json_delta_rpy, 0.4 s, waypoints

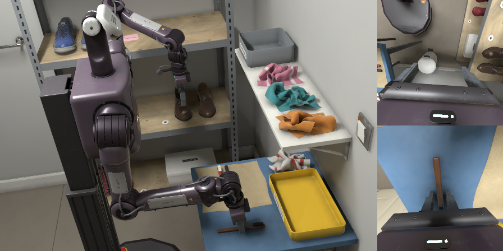R 441 -262 17, 15 -1 -99, 3 100 0, 28. L 320 400 181, 0 0 -100, 0 100 0, 110. Base. Camera 240 -1318 1207, 4 82 -57, 99 -12 -9

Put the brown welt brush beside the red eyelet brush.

{"right": {"position": {"x": 0.9, "y": -0.1, "z": -0.5}, "rotation": {"roll": -0.1, "pitch": 0.1, "yaw": 0.0}, "grip": 0.18}, "base": {"forward": 0.0, "left": -0.1, "turn_left": 0.0}}
